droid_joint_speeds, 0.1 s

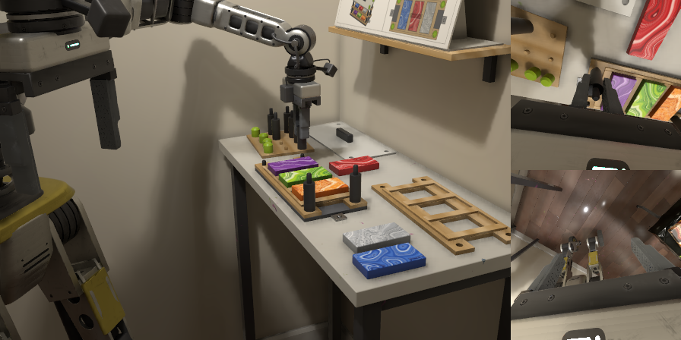R joints 114 56 -93 122 -69 97 -114, 348 -205 295, 0 0 -100, 0 -100 0, 110. L joints 81 90 -99 87 -89 72 -142, 342 552 82, 0 0 -100, 65 -76 0, 21. Torso joints 451. Base. Camera 701 -591 465, -36 86 -37, 93 37 -5

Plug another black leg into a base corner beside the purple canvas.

[-0.01, 0.00, 0.00, -0.01, 0.00, 0.00, -0.01, 0.00, -0.01, -0.03, -0.01, -0.02, 0.00, -0.02, 0.01, 0.89, 0.000, 0.000, 0.000, 0.00]
